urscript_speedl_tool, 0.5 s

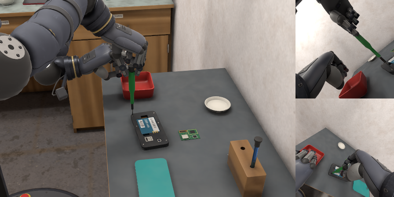R -42 462 810, 1 100 3, 99 -1 12, 3, tips 16 35 125, 16 60 126, 7 45 62, -10 43 56, -22 42 51. L -52 526 925, 80 54 26, -55 83 -1, 0, tips 21 -44 80, 18 -46 124, 6 -43 74, -10 -40 66, -22 -39 59. Base. Camera 1489, 0 56 83, 100 1 0

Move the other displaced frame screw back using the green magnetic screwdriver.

speedl(in_tool([0.000, 0.001, -0.008, 0.00, 0.00, 0.00]), a=5) # right
rq_move(255) # right
set_thumb([0.000, 0.000, 0.000]) # right
set_index([0.000, 0.000, 0.000]) # right
set_middle([0.000, 0.000, 0.000]) # right
set_ring([0.000, 0.000, 0.000]) # right
set_little([0.000, 0.000, 0.000]) # right
speedl(in_tool([0.000, 0.000, 0.000, 0.00, 0.00, 0.00]), a=5) # left
rq_move(255) # left
set_thumb([0.000, 0.000, 0.000]) # left
set_index([0.000, 0.000, 0.000]) # left
set_middle([0.000, 0.000, 0.000]) # left
set_ring([0.000, 0.000, 0.000]) # left
set_little([0.000, 0.000, 0.000]) # left
set_base([0.000, 0.000, 0.000])
